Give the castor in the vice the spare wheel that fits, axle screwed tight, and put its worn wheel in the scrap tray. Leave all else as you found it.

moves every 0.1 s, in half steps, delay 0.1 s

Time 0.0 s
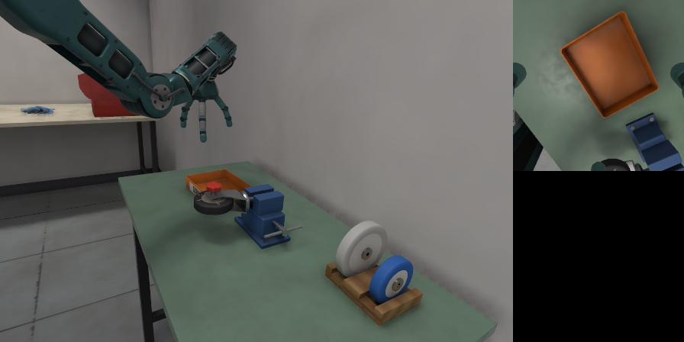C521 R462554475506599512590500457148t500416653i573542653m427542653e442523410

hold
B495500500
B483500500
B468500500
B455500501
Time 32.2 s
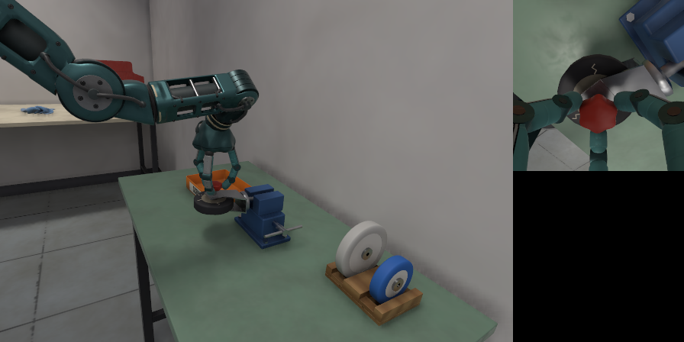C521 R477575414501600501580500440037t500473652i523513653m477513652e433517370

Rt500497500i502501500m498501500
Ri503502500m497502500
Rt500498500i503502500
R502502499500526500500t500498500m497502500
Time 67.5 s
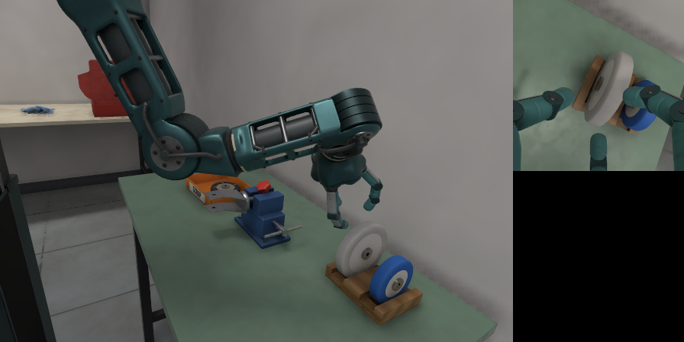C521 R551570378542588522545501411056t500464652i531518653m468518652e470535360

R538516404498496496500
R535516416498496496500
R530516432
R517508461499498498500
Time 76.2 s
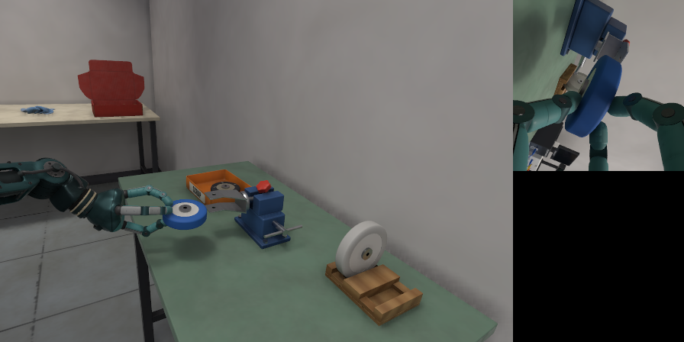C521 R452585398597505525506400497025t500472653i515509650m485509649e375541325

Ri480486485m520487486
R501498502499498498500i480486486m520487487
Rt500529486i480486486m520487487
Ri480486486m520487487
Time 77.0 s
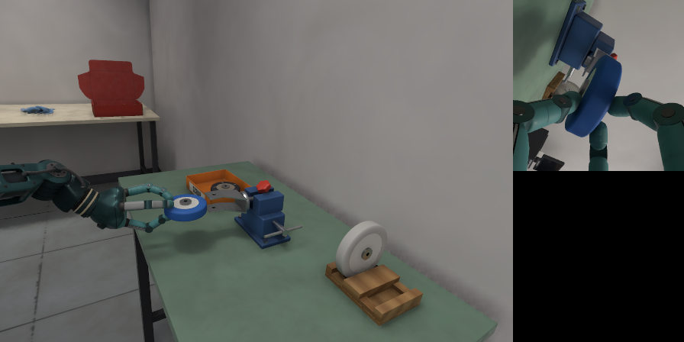C521 R453584403595503530503400501025t500472653i515509650m485509650e376542327

R531500518i481486486m519487487
R525498515i481486486m519487487
R515498508i481486486m519486487
Rt500529486i480485486m519486487
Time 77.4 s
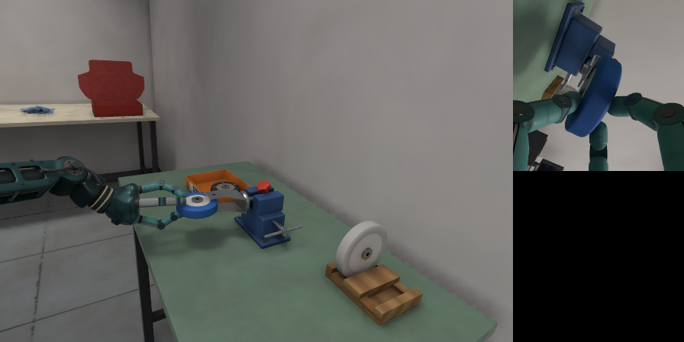C521 R459584406595504530504400501025t500472653i515509650m485509650e377542333

Ri481485486m519486487
Ri481485486m519486487
Ri481485486m518486487
R501500502i481485486m518486487
R504500503i481485486m518486487
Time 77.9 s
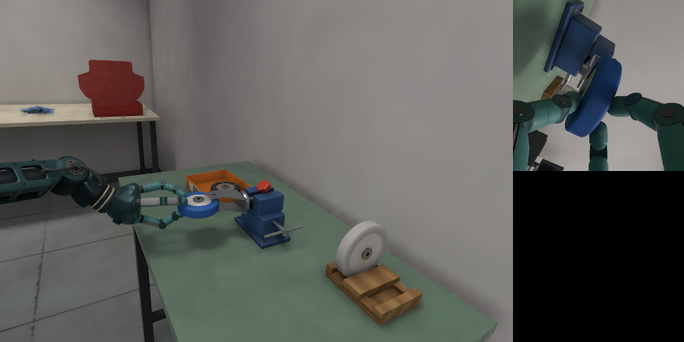C521 R459584406595504530504400501025t500472653i515509650m485509650e377543333

R504500505i481485486m518486487
R506498504i481485486m518486487
R507498505i481485487m518486488
R507498505i481485487m518486488
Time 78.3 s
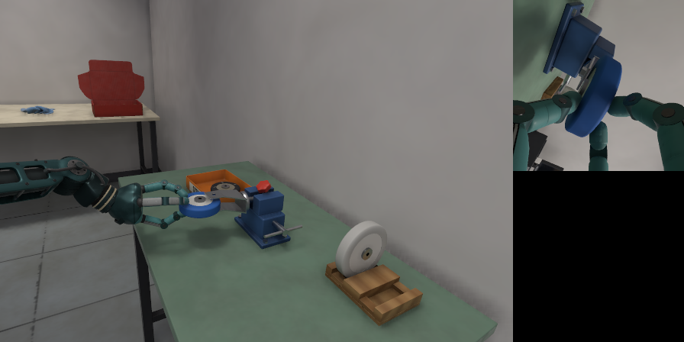C521 R460584407595504530504400501025t500472653i515509650m485509650e378543334

R509500505i482485487m518486488
R509500505i482485487m518486488
R505500502i482485487m517486488
Rt500528486i482485487m517486488
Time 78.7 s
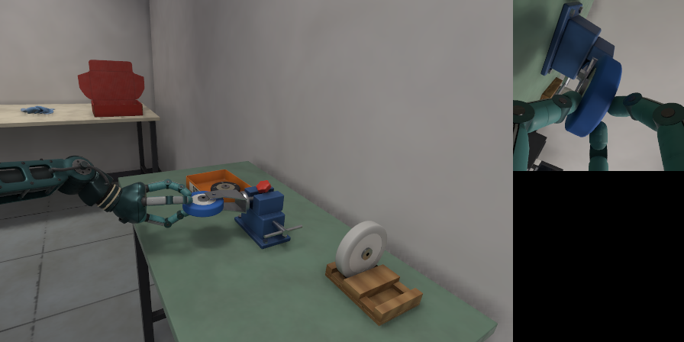C521 R462584408595504530504400501025t500472653i515509650m485509650e378543336

Ri482485487m517486488
R500498500i482485487m517486488
Ri482485487m517486488
R507500505i482484487m517486488
R516500510t500526487i483487488m516488489
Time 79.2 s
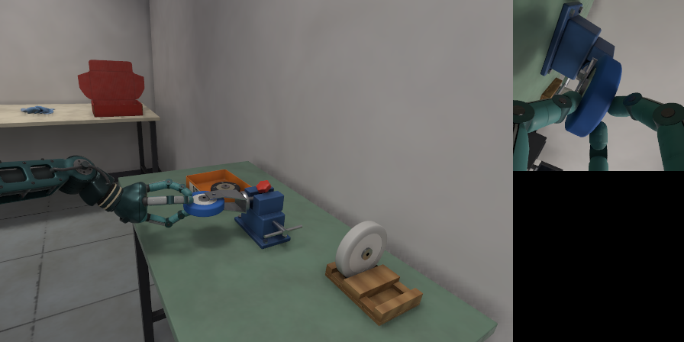C521 R462584409595504530504400501025t500472653i515509650m485509650e378543336

R521500512501500497500t500512496i492493496m507494496
R521500512t500499500i500500501m500500501
R515500508i501500500m499500500
R509500505t500501500
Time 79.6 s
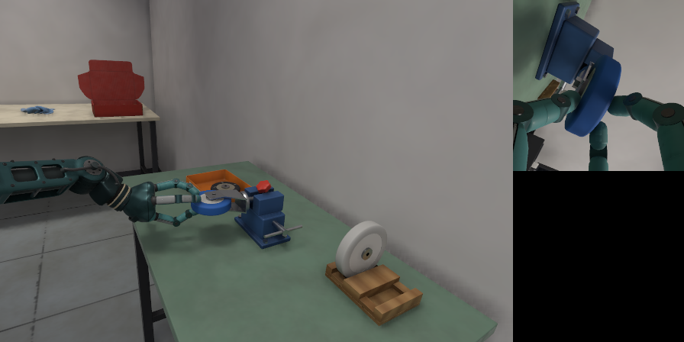C521 R466584411595503530503400501028t500470653i516509651m484509650e380543340

hold
R501500502
Rt500503499i499499499
Rm502499500
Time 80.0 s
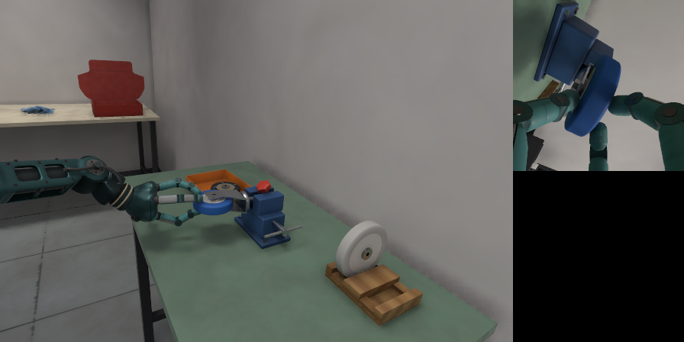C521 R467584412595503530503400501029t500470653i517510650m483510650e381543341

R500500500t500504499
Rt500502499m501500500
Rt500496499i508504501m492505500
Rt500490499i515509502m484509501
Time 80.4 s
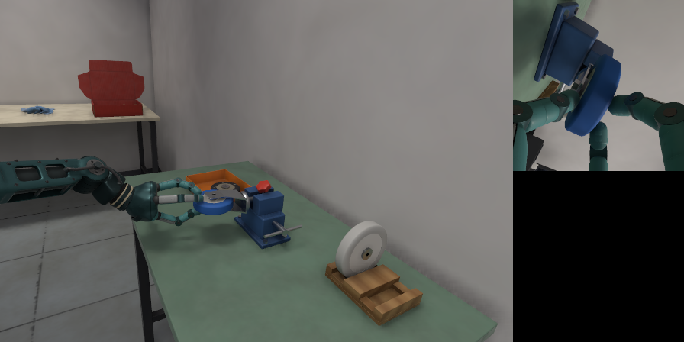C521 R467584412595503530503400501029t500470653i517510650m484509650e381543341

Rt500490499i518511502m481511501
Rt500495500i511506502m489506502
Rt500501500i504502501m496502501
hold
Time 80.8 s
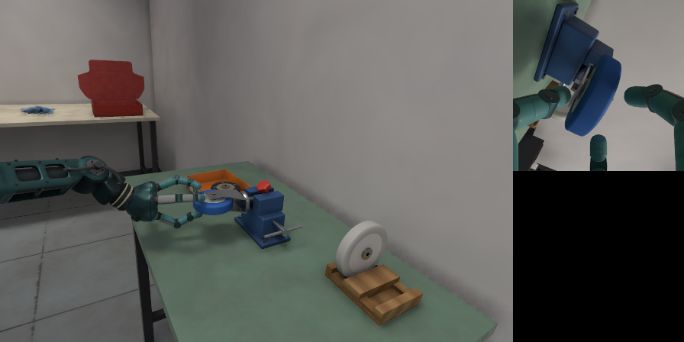C521 R467584412595503530503400501061t500461652i533519652m467519652e381543341

Rm501499500
hold
R500502500
hold
R500504500
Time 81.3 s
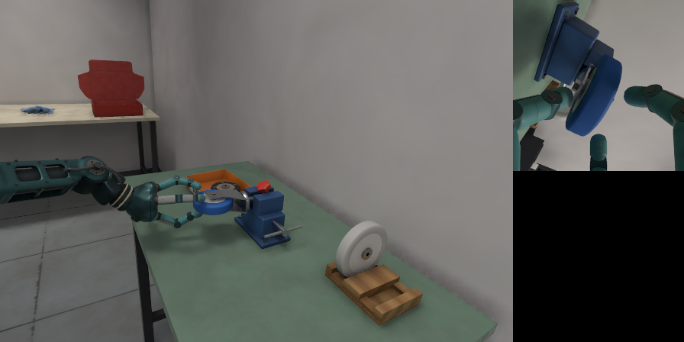C521 R467585412595503530503400501058t500463652i532519652m467519652e381543341

R500504500
R499504498
R496502497
R487500495
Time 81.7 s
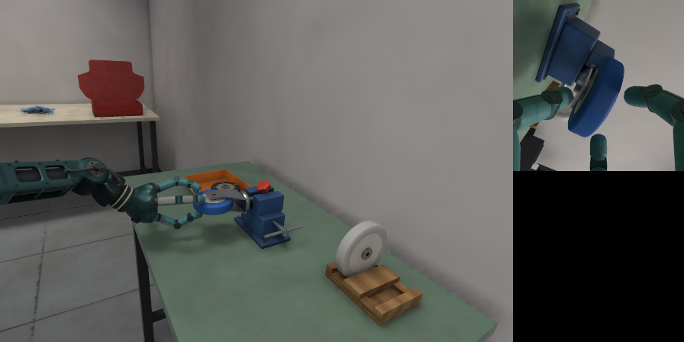C521 R467585411595503530503400501058t500463652i532519652m467519652e381543341

R477498493
R469498491
R468498489
R477500493
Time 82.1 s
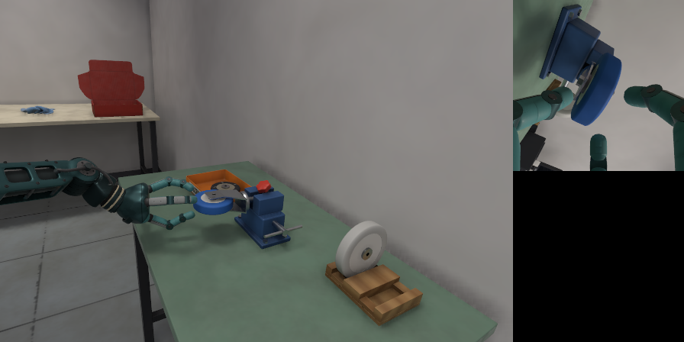C521 R462585410595503530503400501058t500463652i532519652m467519652e379543338

R490500498
hold
hold
R515498504
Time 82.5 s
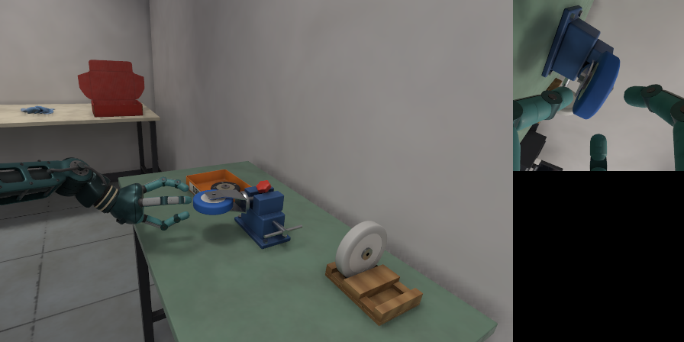C521 R460585409595503530503400501058t500463652i532519652m467519652e379543336

R528496509
R535496512
R532496511t500502500i498499500m502499500
R519496507t500505500i496497500m504498500
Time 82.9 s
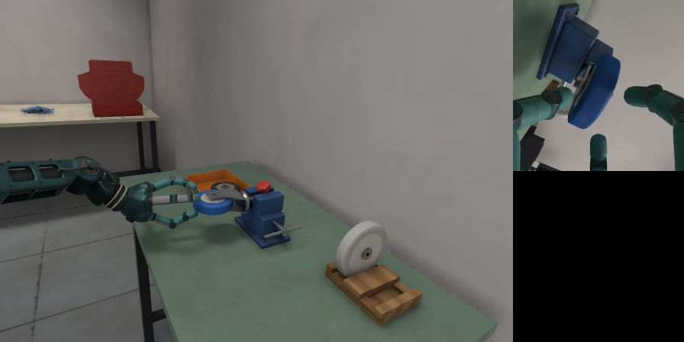C521 R464585411595503530503400501058t500463652i532519652m467519652e380543339

R505496502
Rt500505500i496498500m504498500
Rt500501500i499499500m501499500
R500500500t500506499i493496498m507496498
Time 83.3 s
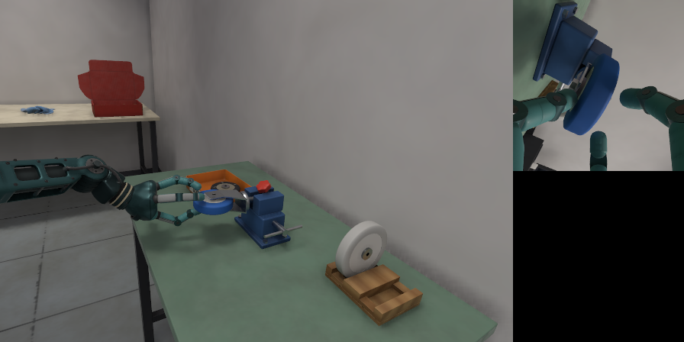C521 R467584412595503530503400501048t500468652i528516652m472516652e381543341

Rt500511496i485491494m515492494
Rt500520492i476486488m524486488
R500498500t500522490i475486485m525486486
Rt500521490i480488488m518490490
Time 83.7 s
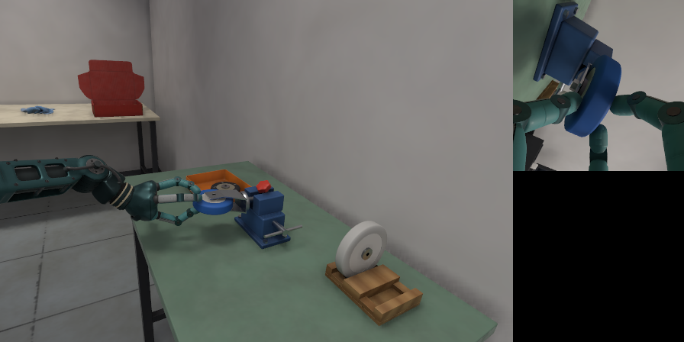C521 R467584412595503530503400501027t500472651i517510648m484509647e381543341

Rt500526488i481489489m518489490
Rt500527488i482489490m517490491
R500498500i483489490m516490491
Rt500526488i483489489m516489490
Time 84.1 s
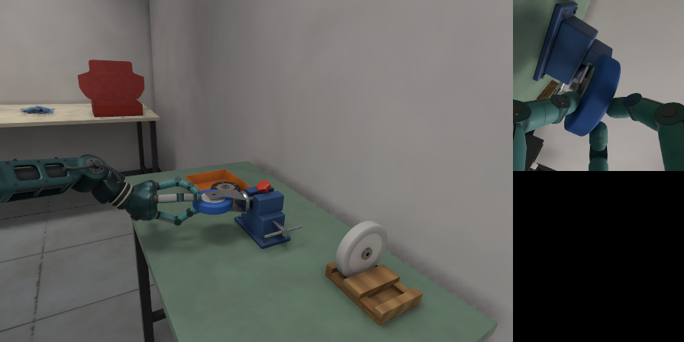C521 R467584412595503530503400501024t500472651i514508648m486508648e381543340

Ri483488489m516489490
R499500498501500497500i483488489m516489490
R497502495502500495500i484488489m515488490
R491502491501500493500i484487489m515488490
R484500490i484487489m515488490
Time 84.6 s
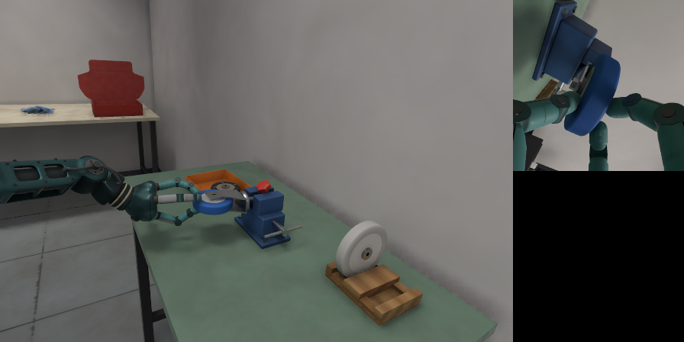C521 R467584411595501530501400500024t500472651i514508648m486508648e381543340

R484500490i485487489m515488490
Ri485487489m514487490
R497498499i485486489m514487490
Ri485486490m514487490
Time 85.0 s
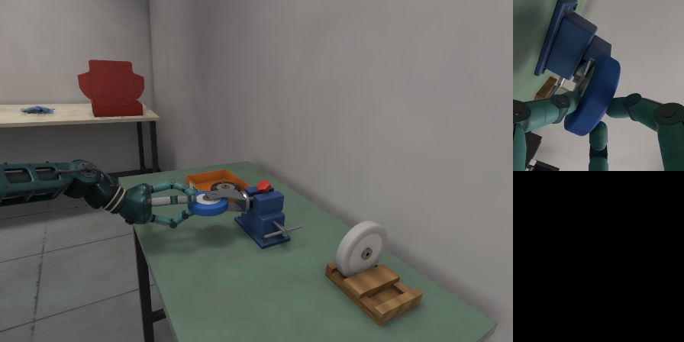C521 R464584409595500530499400500024t500472651i514508648m486508648e379543338

Ri486486490m514486490
R503500501i486485490m514486490
R504500503i486485489m513486490
R507500505t500523490i490487492m509488493
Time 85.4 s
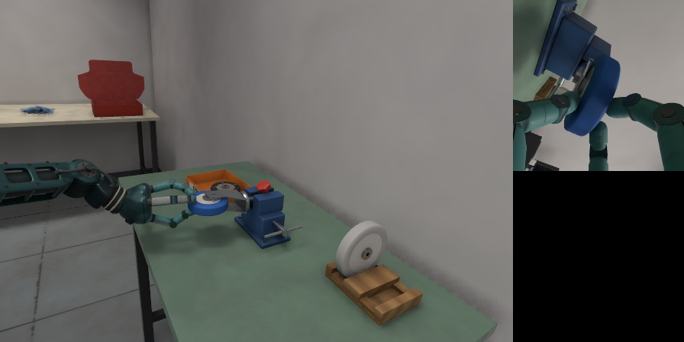C521 R464584410595500530499400500024t500472651i514508648m486508648e380543338

R512500507t500521491i493488494m506489495
R515498508t500520492i496489496m504490496
R512500506t500519493i497490497m502491497
R506500504500498500500t500518493i498490497m501491497
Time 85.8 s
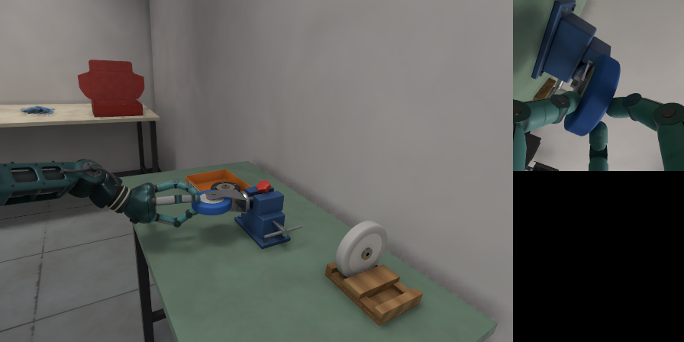C521 R467584411595499530499400500025t500472651i515508648m485508648e381543340

Rt500517493i498490497m501491498
Rt500517494i499491498m500491499
Ri499491498m500492499
Rt500516494i500491498m500491499
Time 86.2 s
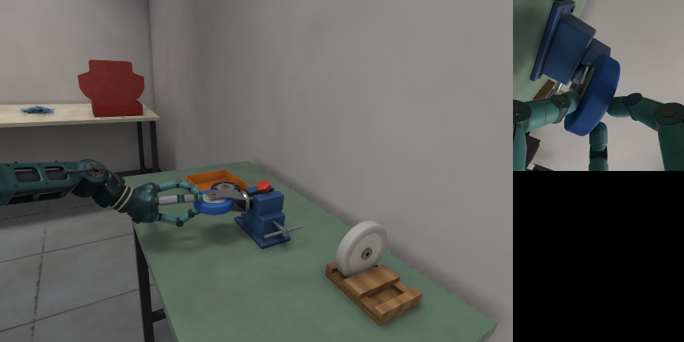C521 R467584412595500531499400500026t500472652i515509649m485509649e381543341

Ri501491498m499492498
R499500498t500515494i501492499m498493499
Rt500514495i502493499m497493499
Ri502493499m497493500
Rt500507498i501497500m499497500
Rt500500499
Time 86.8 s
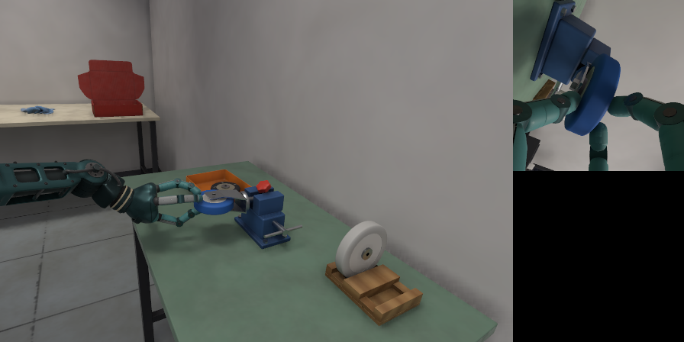C521 R467584411595500531499400500027t500472652i516509649m484509649e381543341

Rt500499500i501500500m499500500
Rt500499500i502501500m498501500
Rt500499500m497502500
Rt500498499i503502500m497502500
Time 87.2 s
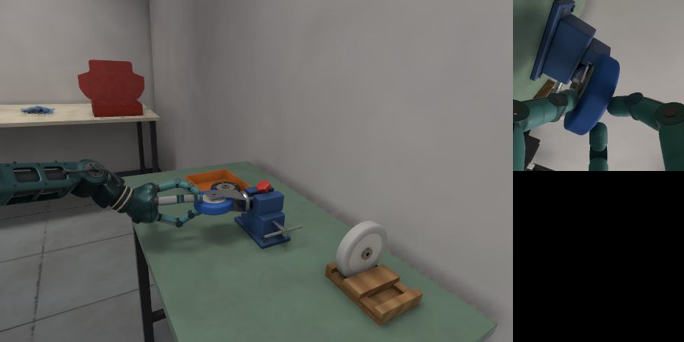C521 R467584411595499531499400500029t500469652i516509649m484509649e381543341

Rt500492500i511507502m489506502
Rt500492500i512507503m488507503
Rt500495501i511506503m489506503
Rt500501500i507504501
